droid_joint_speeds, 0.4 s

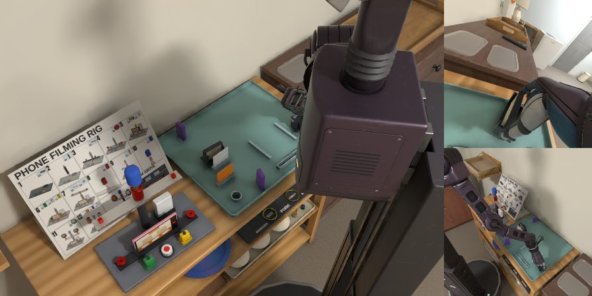R joints -8 26 46 38 -21 -47 121, 70 -604 68, 14 -22 -97, -84 -54 0, 48, tips 12 -2 105, 12 81 106, 6 37 60, -9 34 54, -18 33 48. Torso joints 927. Base. Camera 174 531 1184, 11 -64 -76, -99 -15 -1

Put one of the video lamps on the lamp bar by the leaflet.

[-0.18, -0.12, 0.08, 0.54, 0.14, -0.30, -0.18, 0.60, 0.000, 0.000, 0.000, 0.000, -0.004, -0.002, 0.000, 0.000, -0.008, 0.000, 0.000, -0.004, 0.000, 0.003, -0.004, 0.000, 0.000, 0.000, 0.000]
